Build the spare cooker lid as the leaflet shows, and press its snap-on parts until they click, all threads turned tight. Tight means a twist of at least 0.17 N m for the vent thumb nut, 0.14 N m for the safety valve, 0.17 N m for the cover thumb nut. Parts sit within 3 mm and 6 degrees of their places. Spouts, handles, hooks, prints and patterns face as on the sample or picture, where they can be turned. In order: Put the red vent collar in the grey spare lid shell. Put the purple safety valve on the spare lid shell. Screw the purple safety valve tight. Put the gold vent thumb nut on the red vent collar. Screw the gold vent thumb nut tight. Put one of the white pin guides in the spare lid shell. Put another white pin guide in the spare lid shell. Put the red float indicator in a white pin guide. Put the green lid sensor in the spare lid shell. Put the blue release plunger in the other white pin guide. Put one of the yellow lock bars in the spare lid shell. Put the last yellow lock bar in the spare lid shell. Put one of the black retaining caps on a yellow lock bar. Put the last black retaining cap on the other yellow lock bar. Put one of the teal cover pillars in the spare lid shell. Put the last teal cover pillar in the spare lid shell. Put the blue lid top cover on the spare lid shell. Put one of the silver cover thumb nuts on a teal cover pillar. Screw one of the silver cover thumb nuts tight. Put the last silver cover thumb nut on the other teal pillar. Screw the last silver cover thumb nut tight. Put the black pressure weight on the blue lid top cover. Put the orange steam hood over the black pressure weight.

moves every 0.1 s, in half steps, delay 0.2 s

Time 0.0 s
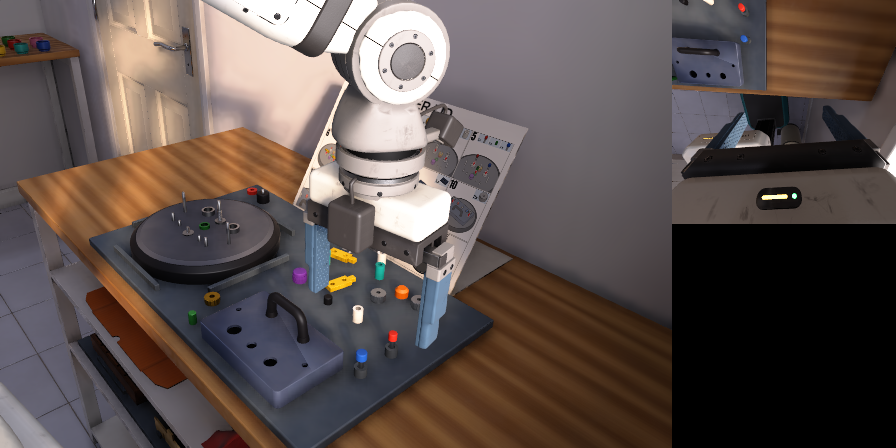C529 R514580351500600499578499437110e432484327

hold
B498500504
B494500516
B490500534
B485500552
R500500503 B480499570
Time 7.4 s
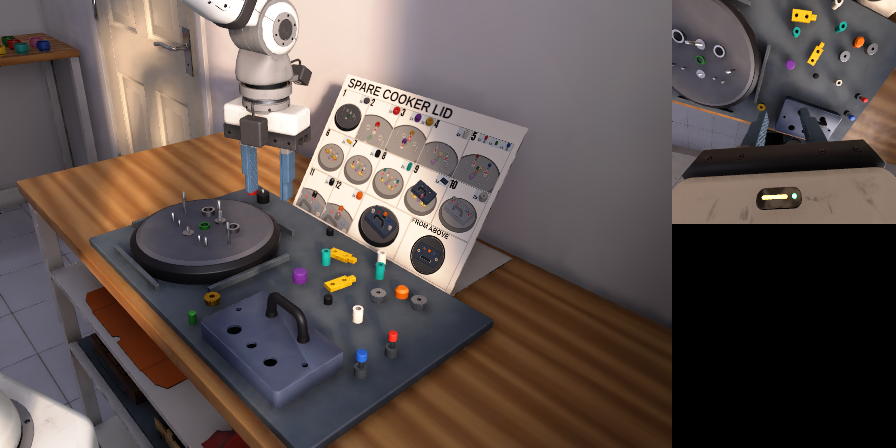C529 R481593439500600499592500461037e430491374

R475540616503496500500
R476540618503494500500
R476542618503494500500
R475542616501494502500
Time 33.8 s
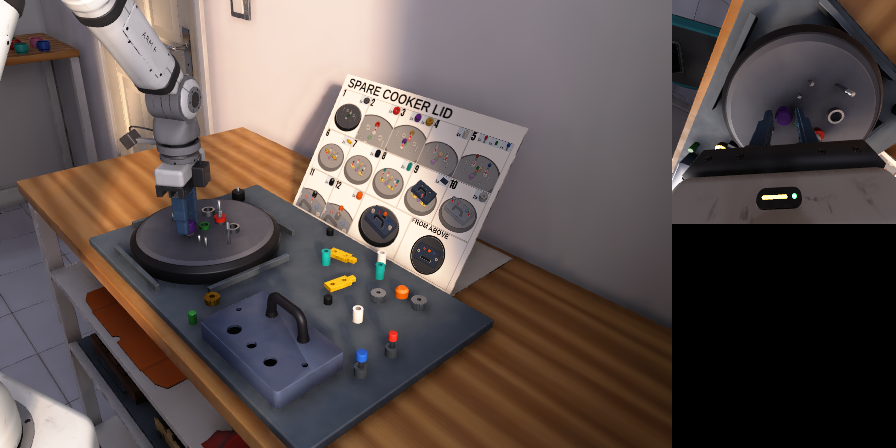C529 R441625465500600500491500600031e423502400

hold
R500498500502496499500
hold
hold
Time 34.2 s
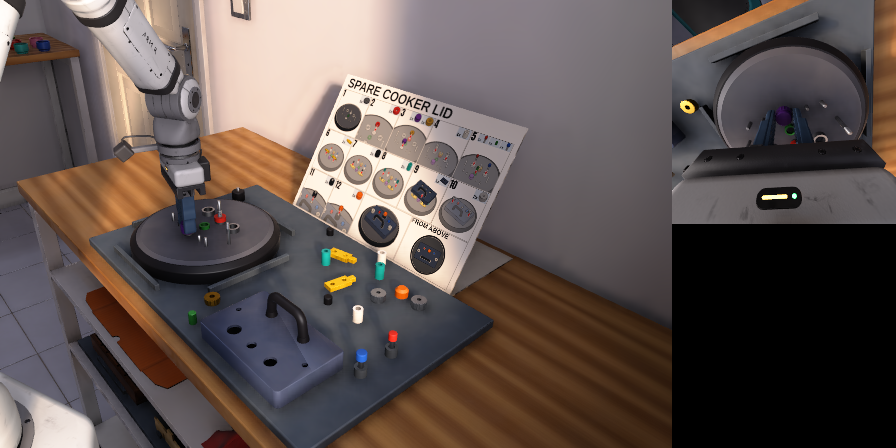C529 R441625465500600499452501588024e423502400

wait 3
R500496500
hold
hold
R500496500501550502500
R500496500501598502500
R500496500500614500500
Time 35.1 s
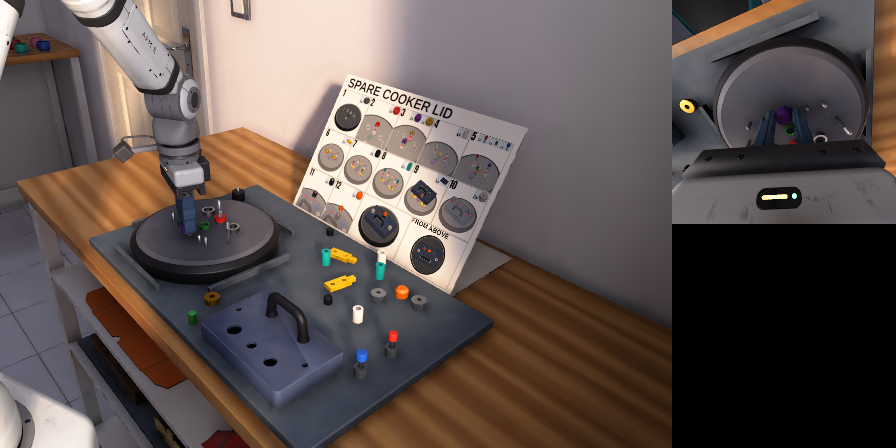C529 R441625465500600500465500594024e423502400

R500496500500616500500
R500496500500616500500
R500496500500616500500
R500496500500616500500
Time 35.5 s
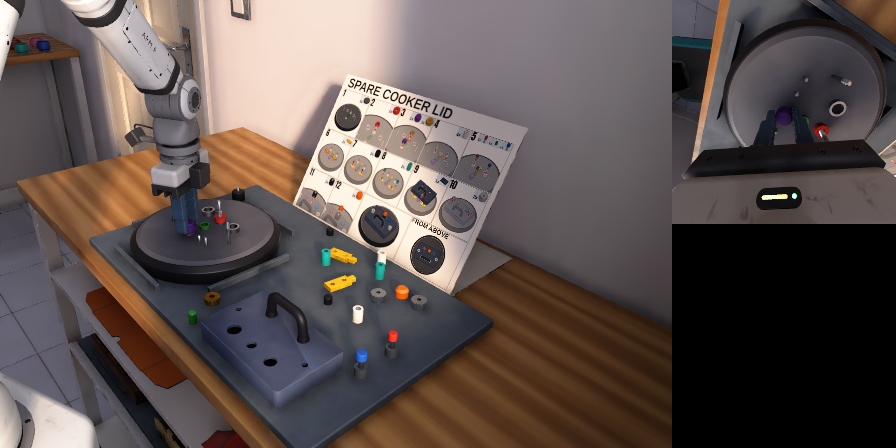C529 R441625465500600500548500587024e423502400

R500496500500616500500
R500496500500618500500
R500496500501618502500
R500496500501616502500
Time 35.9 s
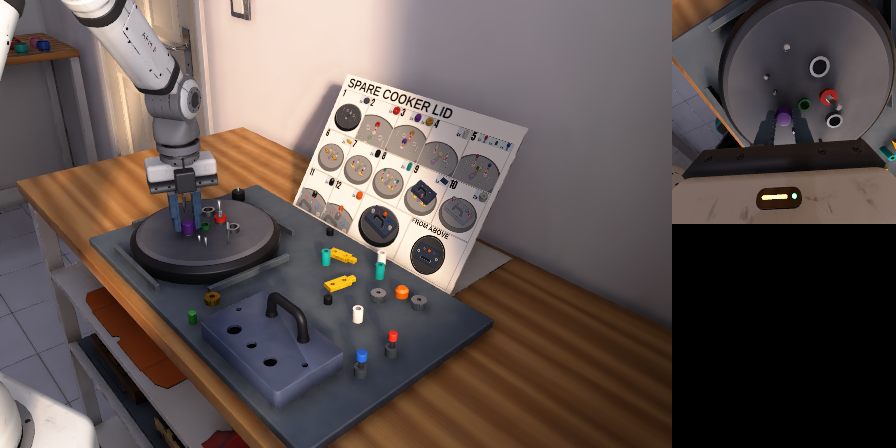C529 R441625465500600500598500518024e423502400

R500496500500616500500
R500496500498616501500
R500496500501616502500
R500496500500616500500
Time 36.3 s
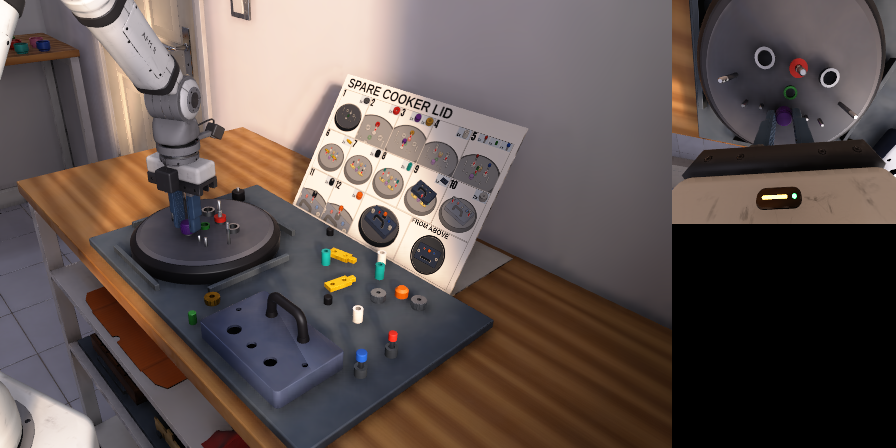C529 R441625466500600500577500436024e423502400

R502496499500618500500
R500496500501618502500
R500496500500616500500
R500496500500616500500
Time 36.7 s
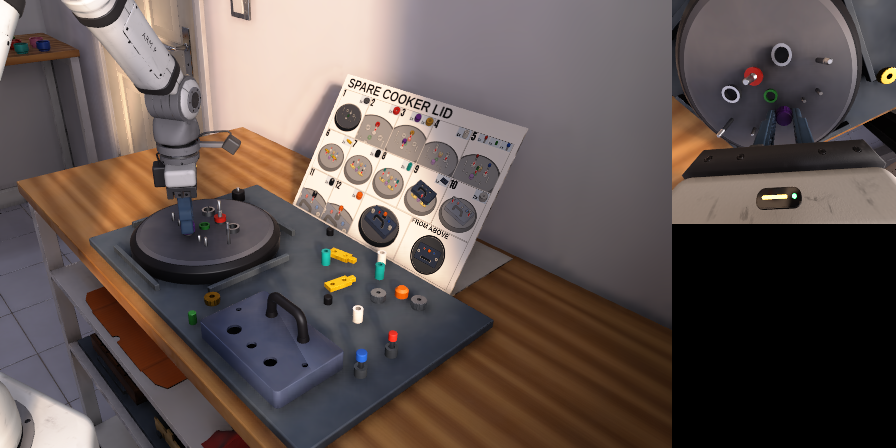C529 R441625466500600500500500400024e423502400

R500496500500616500500
R502496499500616500500
R500496500500616500500
R500496500500618500500
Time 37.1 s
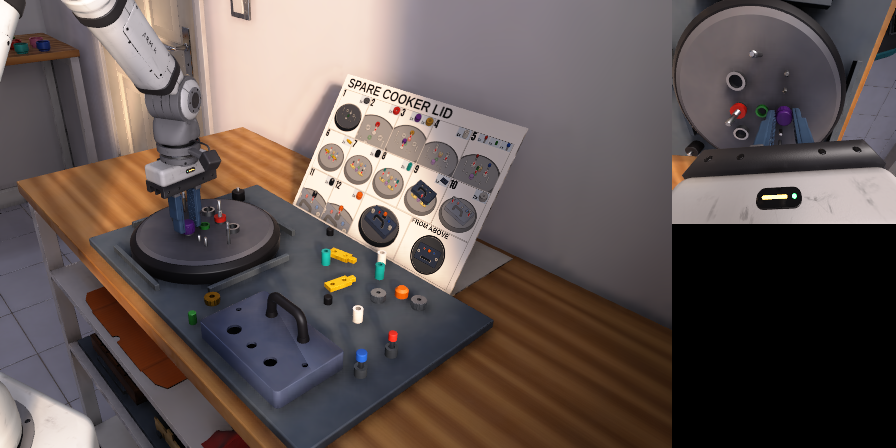C529 R441625466500600500424500436024e423502400

R500496500500610500510
R502496499500568500507
hold
hold
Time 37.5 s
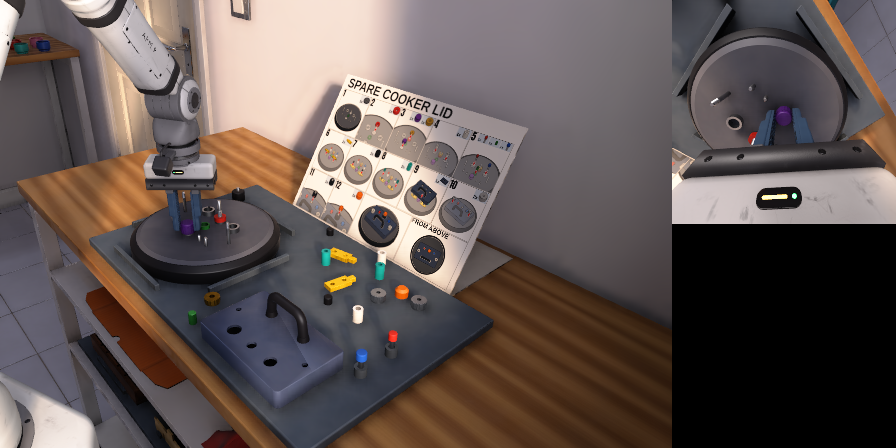C529 R441625466500600500400500503030e423502400

R499502498500492500500
R499502498500452500500
R499500498500408500500
R500500500500388500500
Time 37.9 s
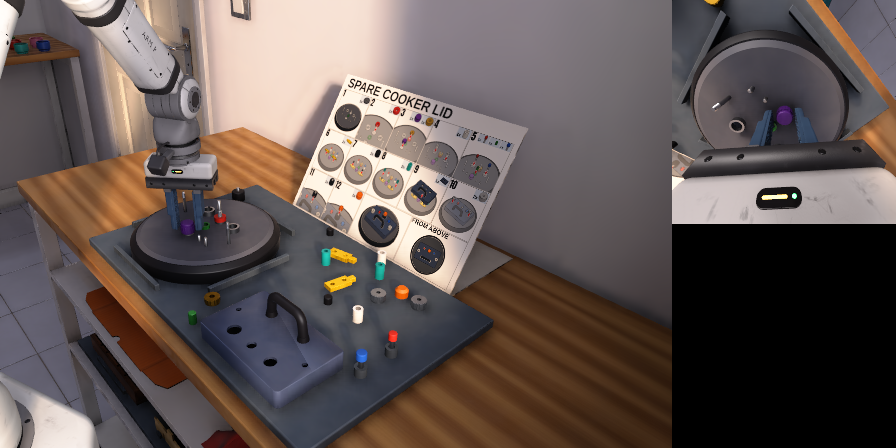C529 R441625465500600500401500489031e423502399

R500500500500384500500
R500498500500384500500
R500498500500384500500
R500500500500382500500
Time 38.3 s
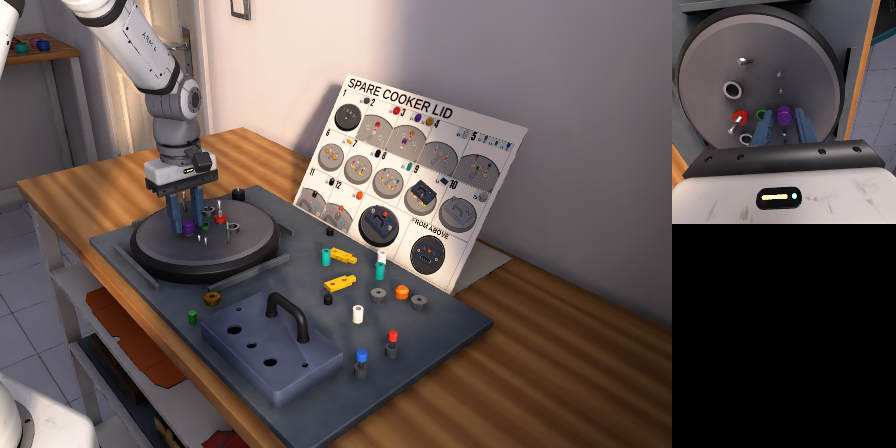C529 R441624465500600500443500418031e423502399

R500500500500382500500
R500500500500384500500
R499500498500384500500
R499500498500384500500
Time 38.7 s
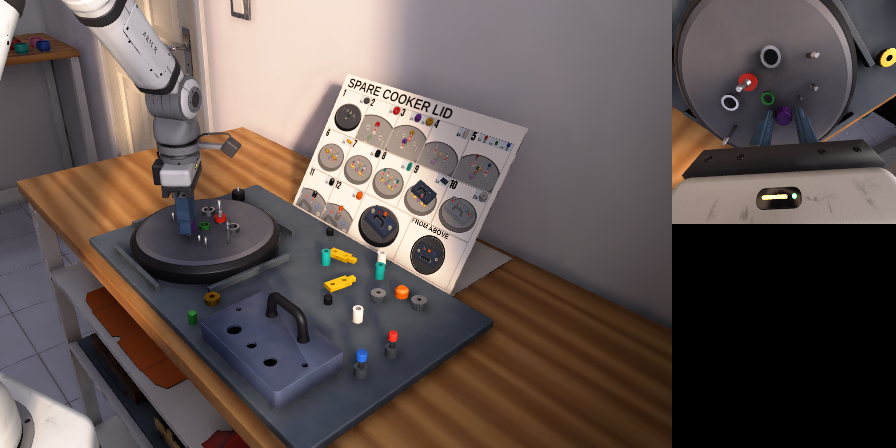C529 R441624466500600500527500404031e423502400

R500498500500384500500
R500498500500384500500
R500500500500384500500
R500500500502384499500
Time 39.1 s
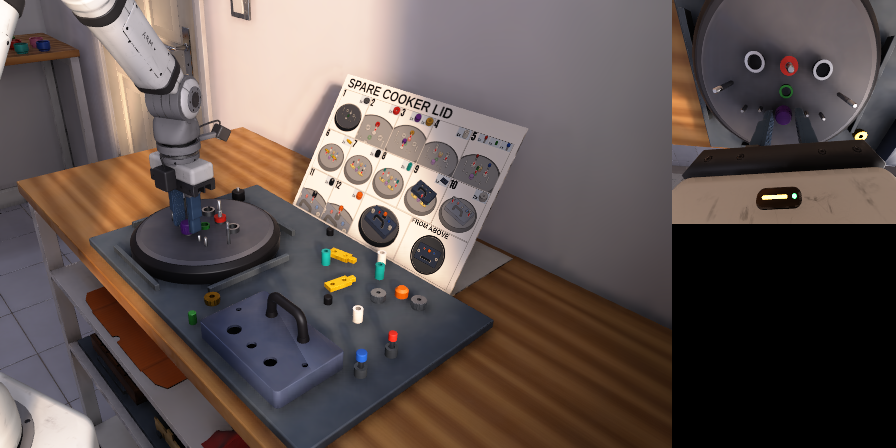C529 R441624465500600500591500459031e423502400

R500500500502384499500
R500500500500384500500
R500500500500384500500
R500500500500382500500
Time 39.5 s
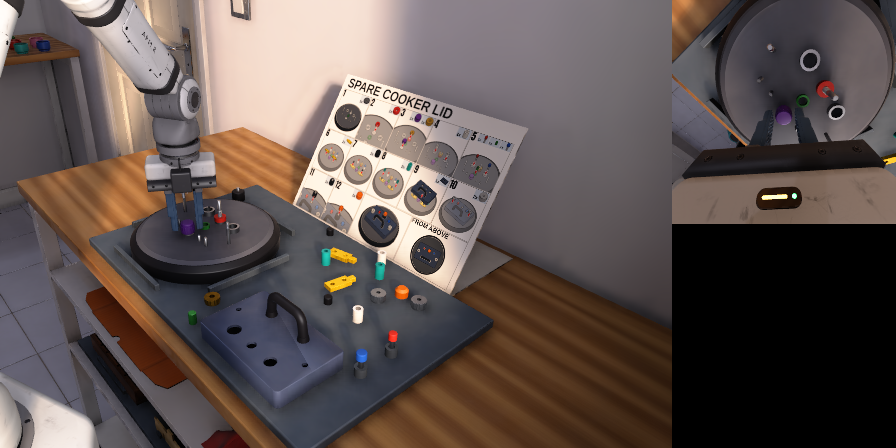C529 R441625465500600500590500544031e423502400

R499498498500382500500
R500498500500384500500
R500500500502384499500
R500500500502384499500
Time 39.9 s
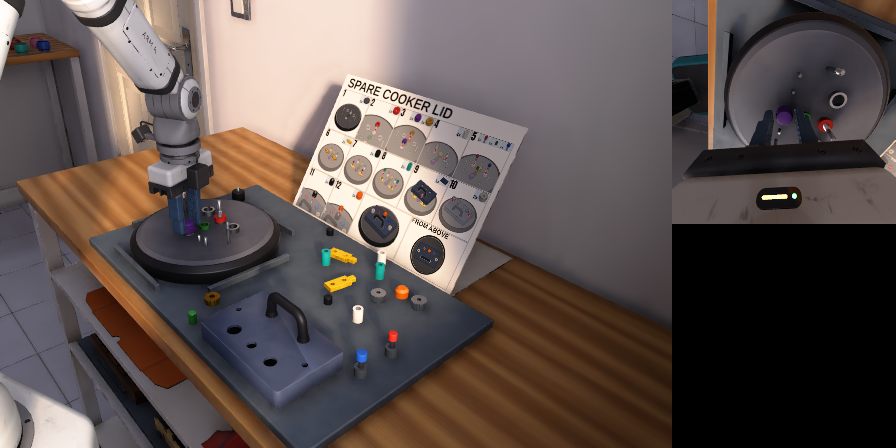C529 R441624465500600500523500597031e423502400

R500498500500392500469
R500500500500432500500
R502500499500476500500
hold
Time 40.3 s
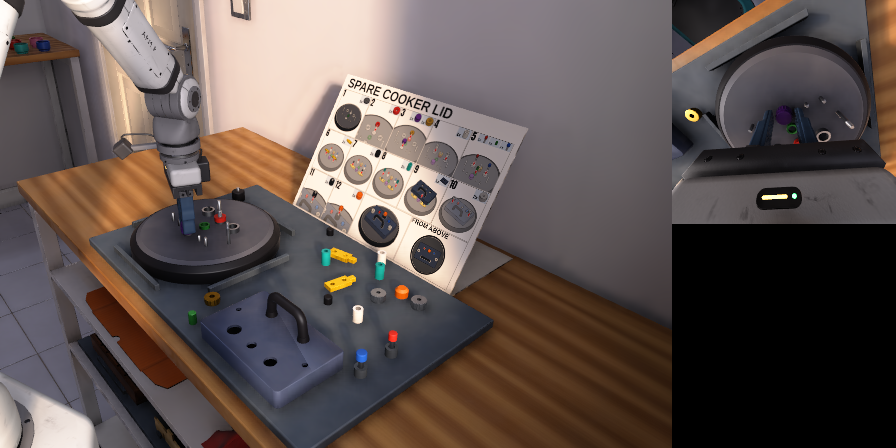C529 R441624466500600500453500588025e423502400

hold
hold
R500500497500550500500
R500500497500598500500
R500500497500616500500
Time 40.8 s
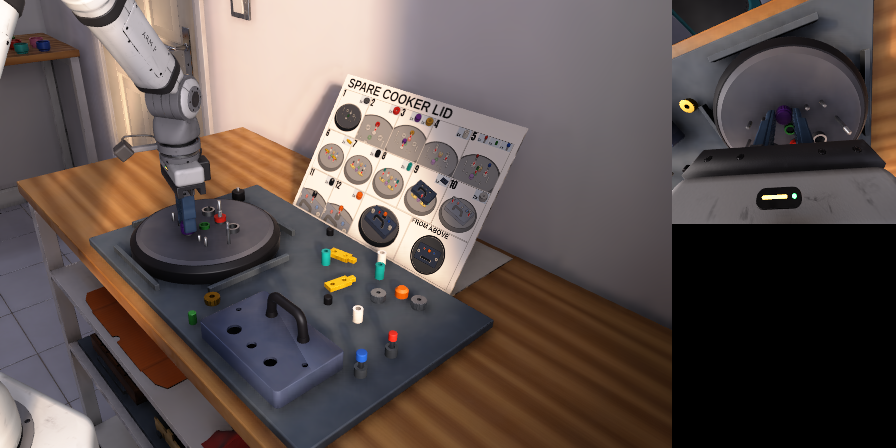C529 R441624466500600500464500593024e423502399

R499500498500618500500
R499500498498618501500
R500500500498618501500
R500500500500616500500
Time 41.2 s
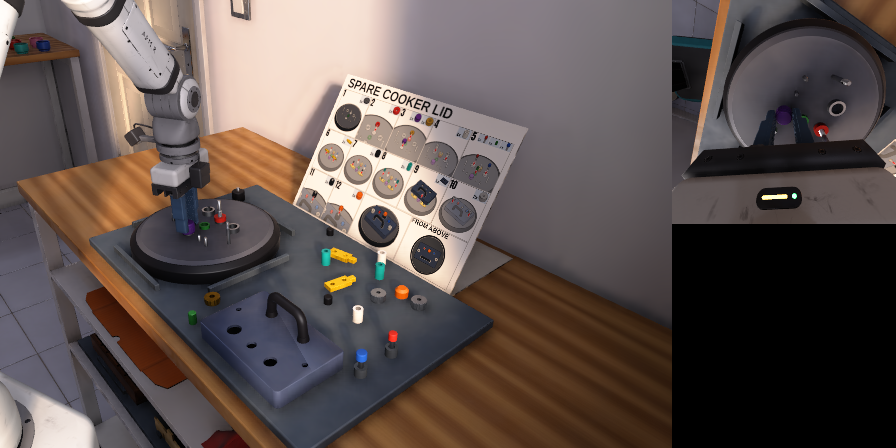C529 R441624466500600500548500587024e423502399

R500500500500616500500
R500500500498616501500
R500500500500616503500
R500500500501618502500
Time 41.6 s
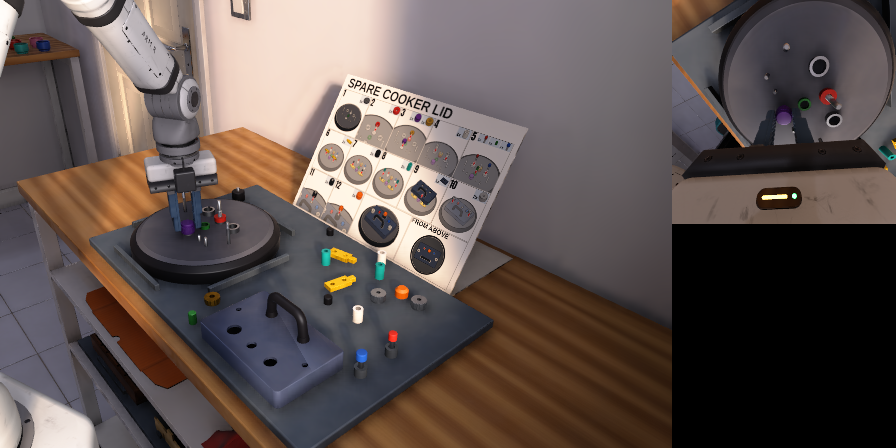C529 R441624466500600500598500519024e423502400

R500500500500618500500
R502500499500616503500
R502500499501616502500
R502500499500616500500
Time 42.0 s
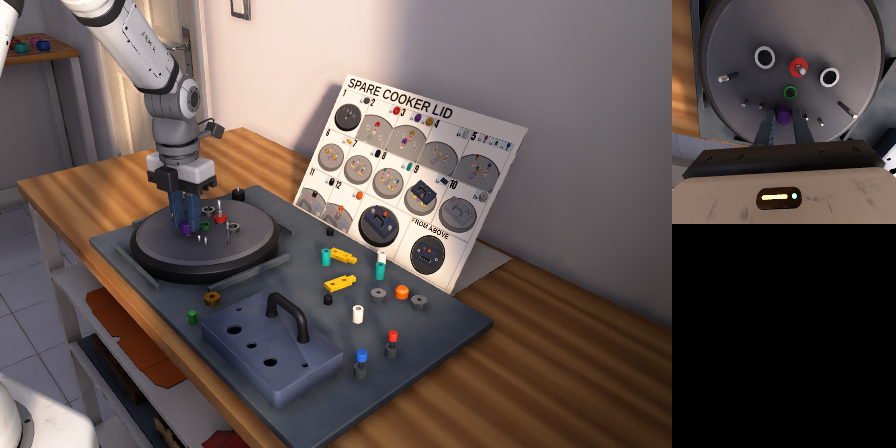C529 R441624466500600500577500436024e423502400

R502500499500616500500
R502500499500616500500
R502500499500616500500
R502500499500618500500
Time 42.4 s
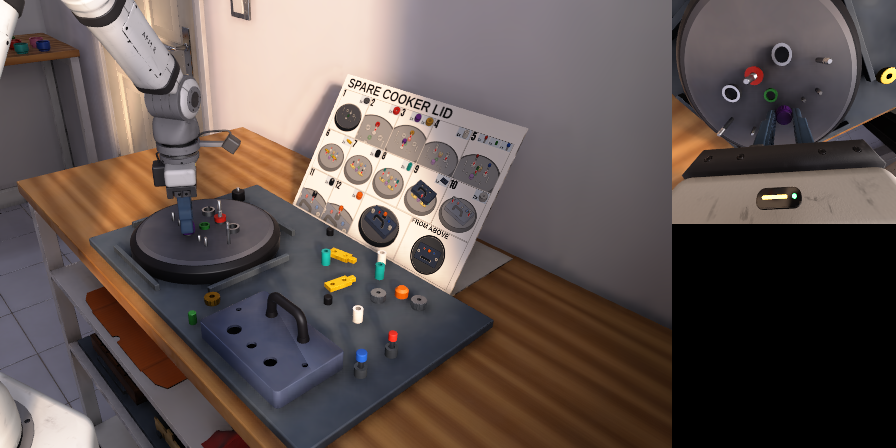C529 R441625466500600500501500400024e423502400

R502500499500618500500
R502500499500616500500
R502500499500616500500
R502500499500616500500
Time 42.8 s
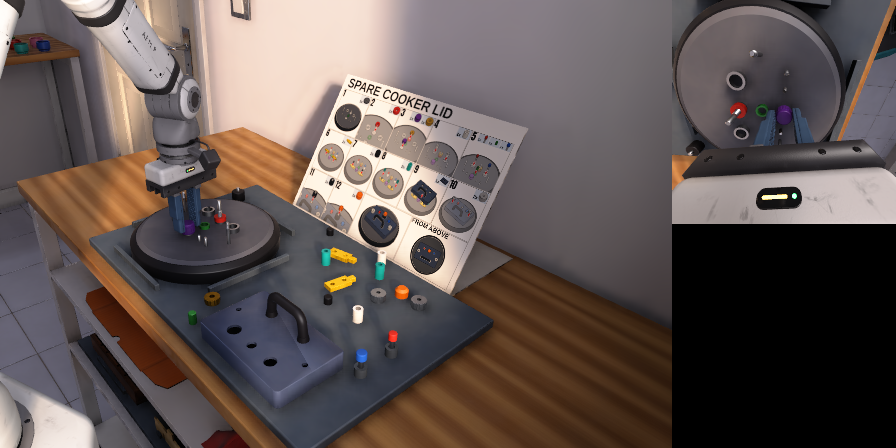C529 R441625466500600500423500436024e423502400

R500500497500608500510
R500500497500568500507
R500500497500524500500
R500500500500504500500
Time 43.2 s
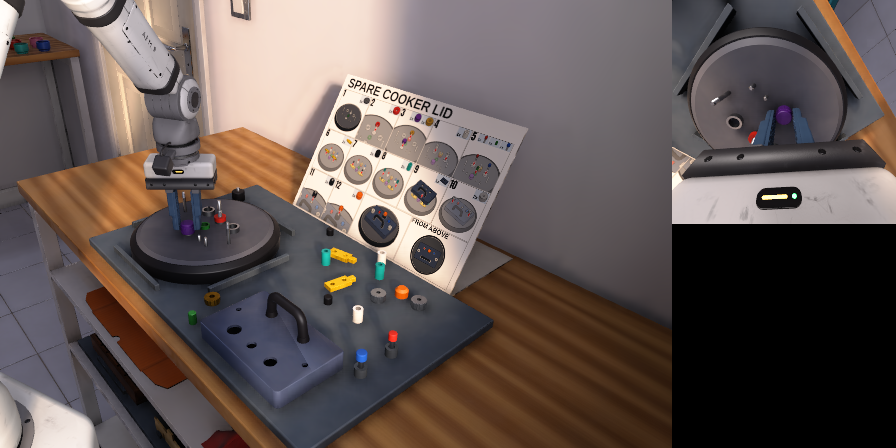C529 R441625465500600500400500503033e423502400

R500500500500492500500
R500500500500450500500
R500500500500408500500
R500500500500388500500
